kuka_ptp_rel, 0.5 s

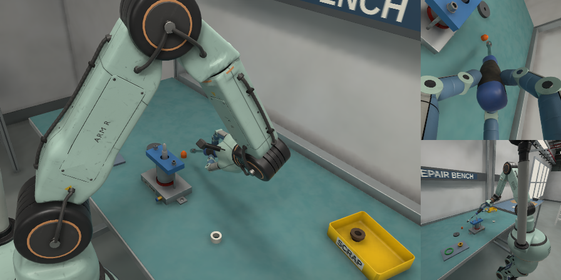R joints 22 20 124 72 67 -92, 416 57 1026, 26 82 -51, 88 1 47, 26, tips 0 -21 145, 17 10 145, -19 11 146. Torso joints 277. Base. Camera -145 -513 1591, 57 61 -55, 74 -67 3

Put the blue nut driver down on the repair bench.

PTP_REL {A1 0.23, A2 7.63, A3 -0.76, A4 2.81, A5 -0.94, A6 -5.09}
GRIP(11.0)
